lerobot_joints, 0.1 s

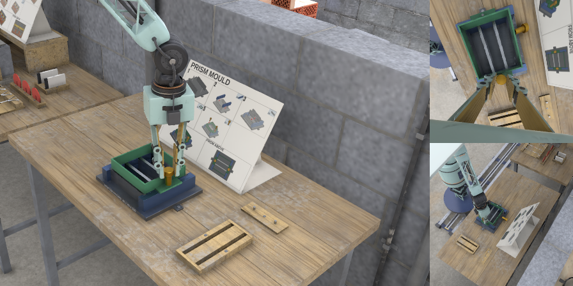R joints 33 38 103 0 39 86, 670 -422 120, 0 0 -100, 88 -48 0, 30. Torso joints 138. Base. Camera -119 -1275 912, 64 56 -52, 68 -73 5
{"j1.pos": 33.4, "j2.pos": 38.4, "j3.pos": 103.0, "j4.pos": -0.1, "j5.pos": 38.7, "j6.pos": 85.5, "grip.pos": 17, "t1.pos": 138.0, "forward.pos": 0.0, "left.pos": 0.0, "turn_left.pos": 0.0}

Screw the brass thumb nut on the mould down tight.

{"j1.pos": 33.4, "j2.pos": 38.4, "j3.pos": 103.0, "j4.pos": 0.0, "j5.pos": 38.7, "j6.pos": 106.4, "grip.pos": 0, "t1.pos": 138.0, "forward.pos": 0.0, "left.pos": 0.1, "turn_left.pos": 0.0}
